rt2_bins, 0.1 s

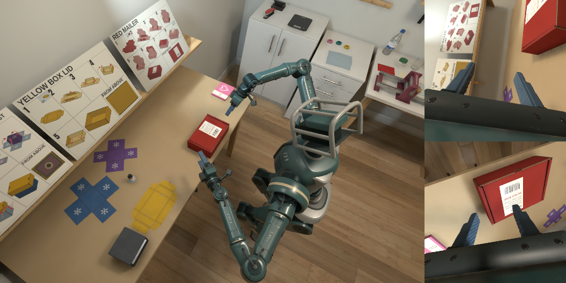R 484 -115 974, 25 35 -90, -2 93 35, 61. L 468 230 981, 82 -57 -7, -4 5 -100, 71. Base. Camera 204 707 1957, 23 -50 -83, -87 -49 6

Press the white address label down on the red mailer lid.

0 125 111 132 128 128 128 69 128 128 128 128 128 128 70 128 128 128
